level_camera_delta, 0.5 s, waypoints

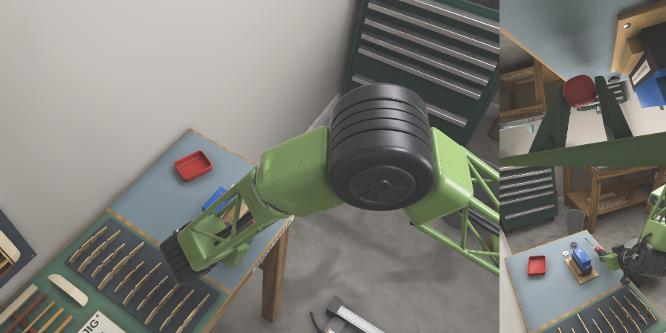R -23 976 553, 42 70 58, -81 0 59, 32. Base. Camera 1886, -1 79 62, 100 1 0

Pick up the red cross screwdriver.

R498416496444501540468 B500500500
